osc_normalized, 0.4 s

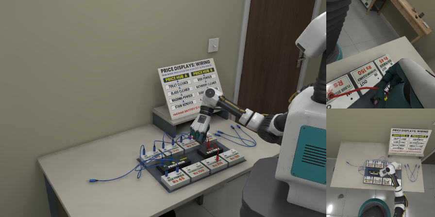R 437 -354 129, 1 1 -100, 4 100 1, 0, tips 18 40 106, 20 49 107, 7 44 63, -10 43 56, -22 42 51. Base. Camera 30 861 899, 41 -81 -42, -89 -46 2

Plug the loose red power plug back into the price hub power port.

[0.114, 0.150, -0.184, -0.006, 0.005, 0.070, 1.00, 0.000, 0.000, 0.000, 0.000, 0.000, 0.000, 0.000, 0.000, 0.000, 0.000, 0.000, 0.000, 0.000, 0.000, 0.000, 0.000, 0.000, 0.000]
